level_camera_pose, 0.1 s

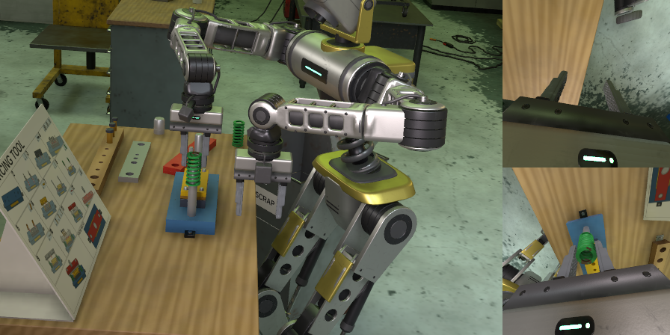R -75 668 1623, 0 100 -1, -100 0 -1, 32. L 67 692 1443, 0 100 0, 100 0 0, 68. Base. Camera 833, 3 38 92, 100 -7 0
R481667656500600499400500499032 L517673611500600500600500500068 B500500500

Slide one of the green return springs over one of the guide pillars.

R481676656500600498400500499022 L517673611499600500600501500068
